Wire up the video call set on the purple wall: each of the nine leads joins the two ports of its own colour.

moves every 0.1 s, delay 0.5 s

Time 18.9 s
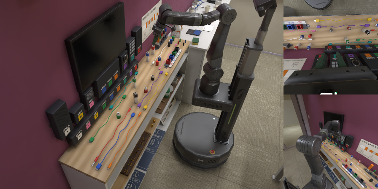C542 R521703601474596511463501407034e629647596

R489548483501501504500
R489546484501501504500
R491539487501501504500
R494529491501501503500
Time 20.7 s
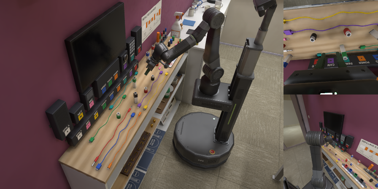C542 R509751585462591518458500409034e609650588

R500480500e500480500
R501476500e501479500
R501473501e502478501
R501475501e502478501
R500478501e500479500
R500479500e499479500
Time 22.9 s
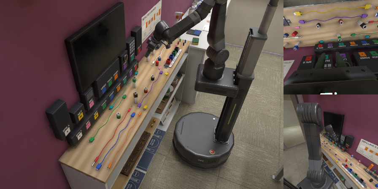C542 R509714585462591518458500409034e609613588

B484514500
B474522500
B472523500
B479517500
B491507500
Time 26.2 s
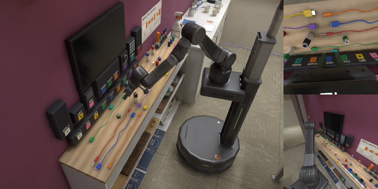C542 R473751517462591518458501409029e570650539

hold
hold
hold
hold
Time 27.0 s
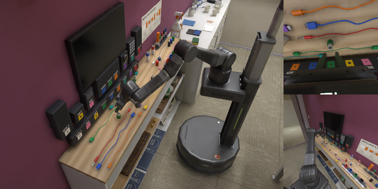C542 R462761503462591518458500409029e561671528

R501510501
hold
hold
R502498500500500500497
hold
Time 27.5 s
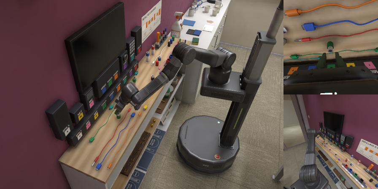C542 R461767503462591518457500410029e559675528

hold
hold
R501499501500500501497
hold
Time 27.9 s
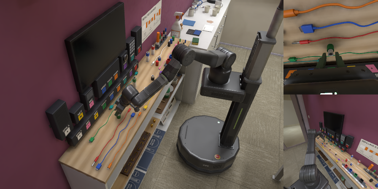C542 R461770503462591518457500410029e559676527

R501498501499500500497
hold
R501498501500500500497
hold
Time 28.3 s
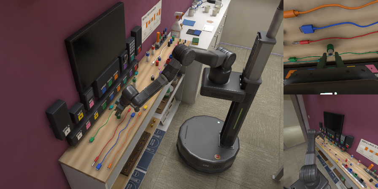C542 R461770503462591518457500410023e559676527

R501499500500500500497
hold
R501497501
R501489501500500500497
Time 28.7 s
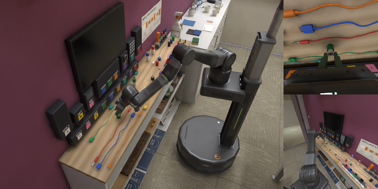C542 R461770503462591518457500410018e559676528

R501477501
R502462501
R503451502
R505447510
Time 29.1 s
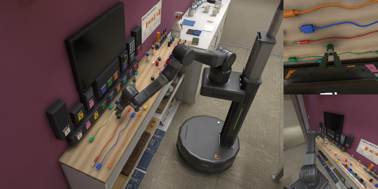C542 R461770503462591518457500410017e559676528

R508451521
R513466536
R517481547
R519492553
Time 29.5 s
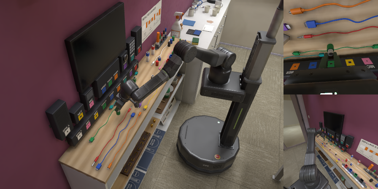C542 R461758503462591518457500410017e561672529

R520497553
R521499554
R520499554
R520499554
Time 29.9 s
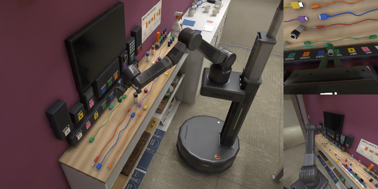C542 R465741514462591518457500410017e566657536

R520500554
R520499554
R520499554
R520499554
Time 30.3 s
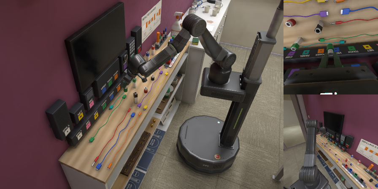C542 R473740537462591518457500410017e572643548

R520499554
R520499553
R520499553
R520499554
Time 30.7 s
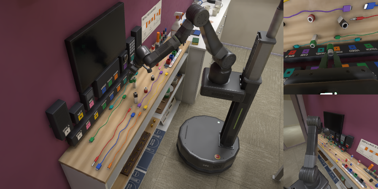C542 R482740560462591518457500410017e577634560

R520499554
R520500554
R520499553
R521499553
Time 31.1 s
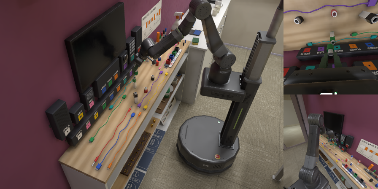C542 R490740583462591518457500410017e582628571

R520499553
R520499554
R520499553
R520499553
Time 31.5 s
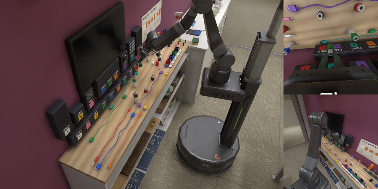C542 R498740607462591517457499410017e586625582

R520500553
R520500553
R520500553
R519502552
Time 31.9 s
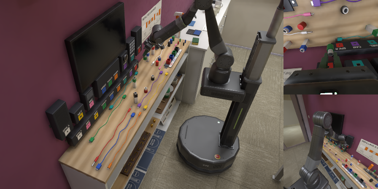C542 R506740630462591517457499410017e590623592

R518506548
R514512537
R510518525
R506522514
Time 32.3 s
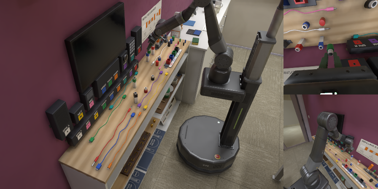C542 R515740652462591517457499410017e592623602

R504525507
R503526503
R502526500
R501527499
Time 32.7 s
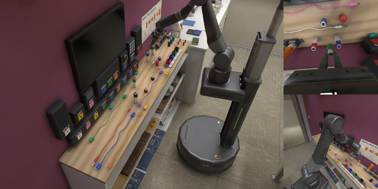C542 R521745671462591517457499410017e592626613

R500526499
R500523499
R501520499
R501515499
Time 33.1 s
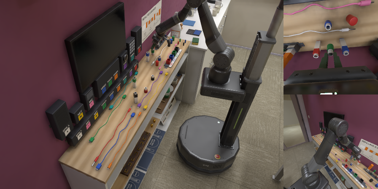C542 R522756674462591518457500410017e586631619

R501509499
hold
hold
R501502499500500500508
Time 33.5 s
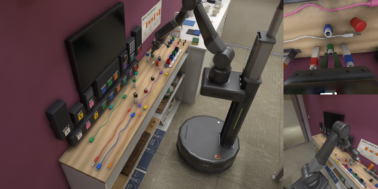C542 R522767674462591518457500410017e580637623

hold
hold
hold
hold
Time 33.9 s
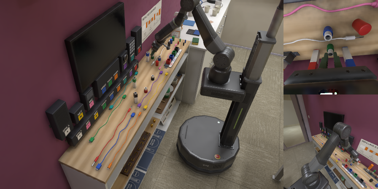C542 R522770674462591518457500410017e578639624

R501499499
R503493498
R506484496
R510473493
R512462488
R509456480500500500505
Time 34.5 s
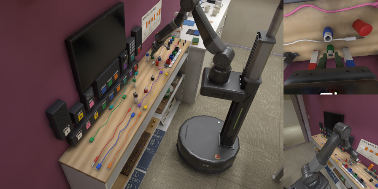C542 R522771674462591518457500410025e578640624

R503456472
R496462464
R492470456
R489480451
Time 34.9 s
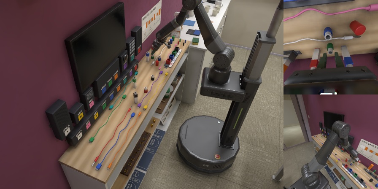C542 R524765673462591518457500410025e582635622

R487491449
R485498448
R485499447
R485499447
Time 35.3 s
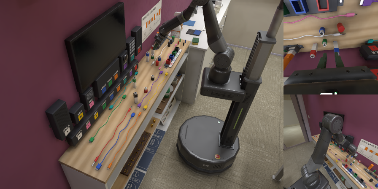C542 R526747662462591518457500410025e593624609

R486500447
R485500447
R486500448
R486500448
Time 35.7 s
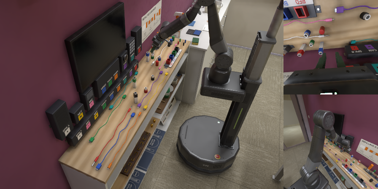C542 R521742643462591518457500410030e596621598

R485499448
R485499448
R485499448
R486500448
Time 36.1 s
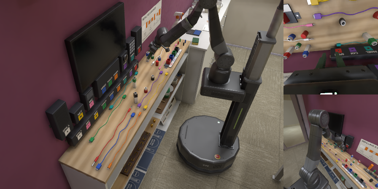C542 R513742618462591519457500410030e594621588

R486499448
R485500448
R485499448
R486500448
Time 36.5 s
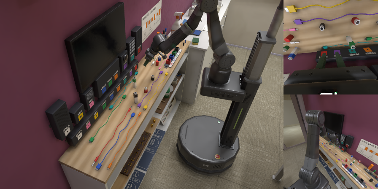C542 R506742595462591519457500410030e592622578

R486501448
R486506450
R487512454
R490516462
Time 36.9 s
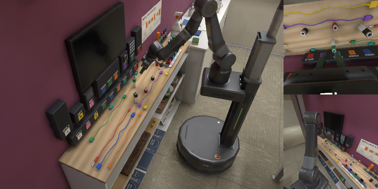C542 R500742573462591519457500410030e588625568

R493514473
R497509484
hold
R501500499
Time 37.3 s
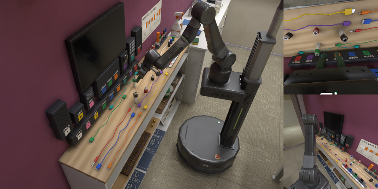C542 R493743550462591519457500410030e583631557

R501499501500499500500
hold
hold
R499507503
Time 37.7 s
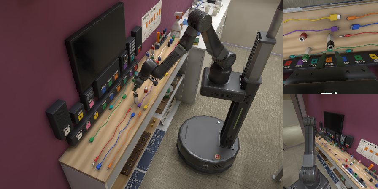C542 R489749537462591518457500410030e579637549

R497515505
R498518505499500500500
R500516502
R502509501
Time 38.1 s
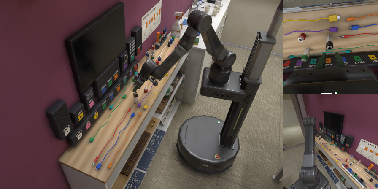C542 R489749537462591518458500409030e578637549

hold
hold
R501499500500500500497
hold
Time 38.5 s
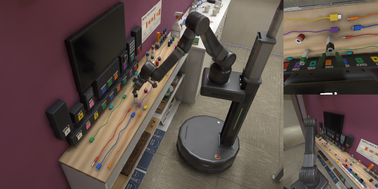C542 R488755538462591518458500409030e575640548

hold
R501499501500500500497
hold
R501499501500500501497
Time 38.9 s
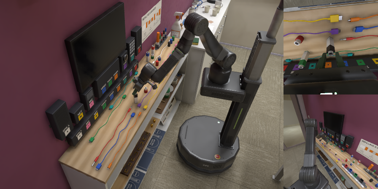C542 R488757538462591517458500409030e574641548

hold
R501499501500500500497
hold
R501499501500500500497
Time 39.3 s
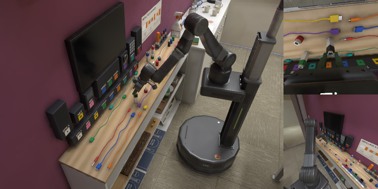C542 R488757538462591517458500409024e574641548

R502499500
R502499500500500500497
R501497501
R501489501
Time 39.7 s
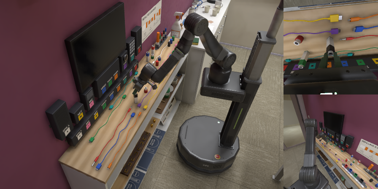C542 R488757538462591518458500409018e574641548

R501478501
R501464500
R502454502
R503449509
R504451518
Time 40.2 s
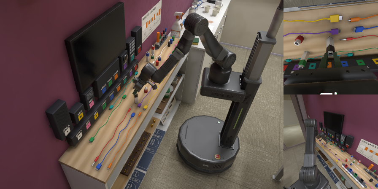C542 R488757538462591518458500409017e574641548

R507464532
R510478545
R512490552
R512497553
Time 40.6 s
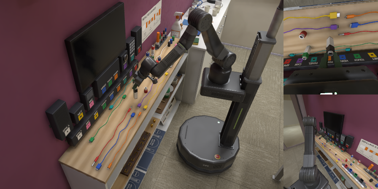C542 R488744538462591517458500409017e580635551

R512500553
R512499554
R512499554
R512499554
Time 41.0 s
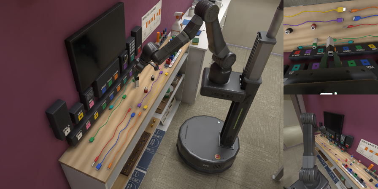C542 R491728551462591517458500409017e589626560

R513500553
R512499554
R512500553
R512500553
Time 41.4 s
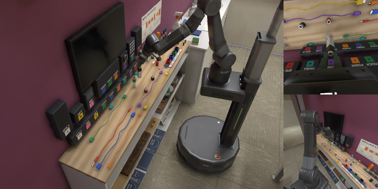C542 R495727571462591517458499409017e593622571

R512499553
R512499554
R512499553
R512500553
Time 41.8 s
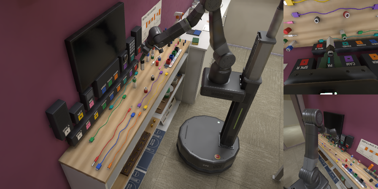C542 R500728597462591517458499409017e597620580

R512500553
R512499553
R512499553
R512499553
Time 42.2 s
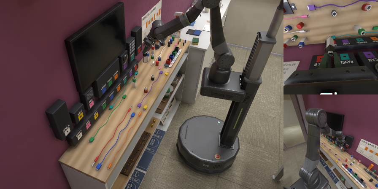C542 R505728617462591517458499409017e598619588

R512500552
R512499552
R512499553
R512500553
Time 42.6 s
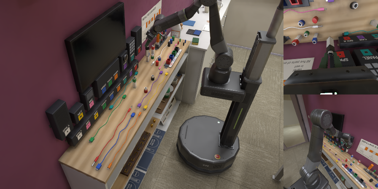C542 R510728643462591517458499409017e598620597

R512500552
R512500551
R511504548
R510509543
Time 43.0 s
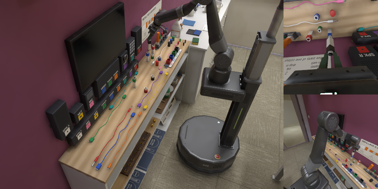C542 R515728666462591517458499409017e597622607

R508515531
R505519519
R503522510
R502524505
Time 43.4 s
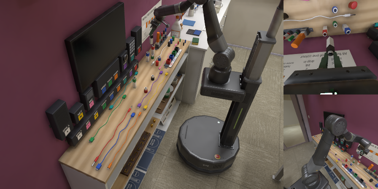C542 R520728689462591517458499409017e595627619

R501525501
R501525499
R501525499
R501525499
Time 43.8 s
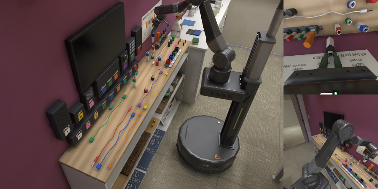C542 R523735703462591517458499409017e592632629

R501522499
R501518498
R500513498
R500508498
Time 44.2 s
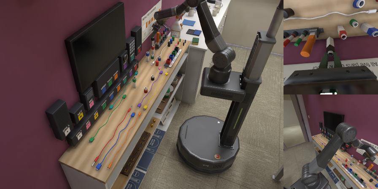C542 R523746705462591517458500409017e588637633

R501503499
hold
R501502499
hold
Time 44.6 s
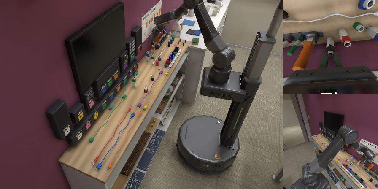C542 R523756705462591517458500409017e585641636

R501502499500500500512
hold
hold
hold
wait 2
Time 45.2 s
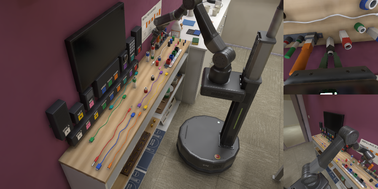C542 R523757705461591518458500409017e584642637

R501500498
R505492497
R509481494
R515469487
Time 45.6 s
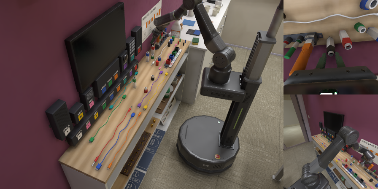C542 R523758705461590518458499409029e584642637

R520465478
R523472466
R521483455
R511491448
R500494446
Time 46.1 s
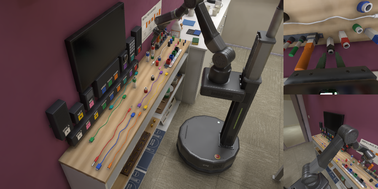C542 R525755704461591517458499409029e586639635

R488496447
R480498448
R476500449
R476500450
